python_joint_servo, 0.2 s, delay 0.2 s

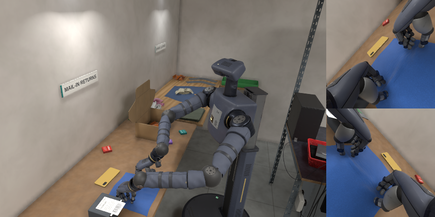R joints 69 -7 -93 67 33 -81 92, 571 124 816, 2 0 -100, 99 -17 2, 15, tips 14 25 125, 21 57 125, 4 52 126, -13 50 122, -28 54 110. L joints 61 41 -68 62 94 -51 -42, 657 263 816, 1 -1 -100, -65 76 -2, 17, tips 14 -20 125, 21 -51 126, 4 -52 126, -12 -54 122, -28 -56 110. Torso joints 674. Base. Camera 665 1194 1742, -17 -90 -41, -98 17 3
right.servo_j([1.209, -0.121, -1.625, 1.178, 0.572, -1.415, 1.602])
right.gripper.move(0.015)
right.move_thumb(0.014, 0.025, 0.125)
right.move_index(0.021, 0.057, 0.125)
right.move_middle(0.004, 0.052, 0.126)
right.move_ring(-0.013, 0.050, 0.122)
right.move_little(-0.028, 0.054, 0.110)
left.servo_j([1.069, 0.720, -1.179, 1.076, 1.649, -0.896, -0.731])
left.gripper.move(0.017)
left.move_thumb(0.014, -0.020, 0.125)
left.move_index(0.021, -0.051, 0.126)
left.move_middle(0.004, -0.052, 0.126)
left.move_ring(-0.012, -0.054, 0.122)
left.move_little(-0.028, -0.056, 0.110)
torso.move(0.674)
base.move(0.000, 0.000, 0.000)

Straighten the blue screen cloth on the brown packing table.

right.servo_j([1.202, -0.127, -1.632, 1.159, 0.567, -1.403, 1.601])
right.gripper.move(0.008)
right.move_thumb(0.015, 0.026, 0.125)
right.move_index(0.021, 0.050, 0.125)
right.move_middle(0.004, 0.047, 0.126)
right.move_ring(-0.013, 0.047, 0.121)
right.move_little(-0.028, 0.050, 0.110)
left.servo_j([1.058, 0.709, -1.174, 1.053, 1.660, -0.891, -0.755])
left.gripper.move(0.000)
left.move_thumb(0.017, -0.050, 0.117)
left.move_index(0.019, -0.036, 0.119)
left.move_middle(0.005, -0.043, 0.122)
left.move_ring(-0.012, -0.047, 0.122)
left.move_little(-0.028, -0.049, 0.110)
